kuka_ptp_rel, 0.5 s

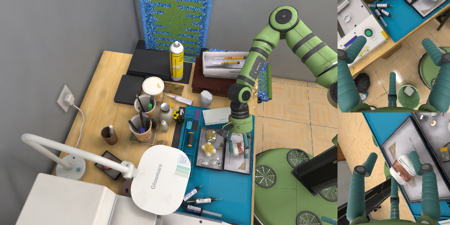R joints 57 105 -85 127 -55 38 -40, 332 -300 59, 29 60 -74, 61 -71 -33, 66. L joints 56 42 -43 132 -102 73 18, 417 11 220, 28 -72 -63, -88 -45 13, 102. Torso joints 621. Camera 712 -207 949, -25 -39 -88, -81 59 -3

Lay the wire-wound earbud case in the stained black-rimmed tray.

R: PTP_REL {A1 -1.51, A2 -2.06, A3 -2.72, A4 -1.42, A5 -0.24, A6 -3.30, A7 -2.49}
R: GRIP(57.0)
L: PTP_REL {A1 -0.01, A2 0.03, A3 0.02, A4 0.05, A5 0.01, A6 -0.01, A7 0.02}
